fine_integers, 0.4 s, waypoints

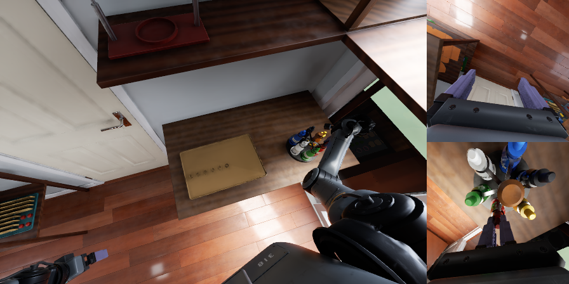R 178 -747 165, 0 0 -100, 75 -67 0, 14. L 301 438 252, 0 0 -100, 0 100 0, 94. Base. Head -31 66. Camera 211 -31 942, 35 -22 -91, -52 -85 0
17786,-74718,16515,-28670,-12836,-32,1370,30129,43784,25212,10,31414,4,9400,0,0,0,-5483,11442

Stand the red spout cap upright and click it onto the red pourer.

17779,-74699,16524,-28668,-12845,-16,2570,30121,43763,25194,10,31414,6,9400,2,4,0,-5460,11442
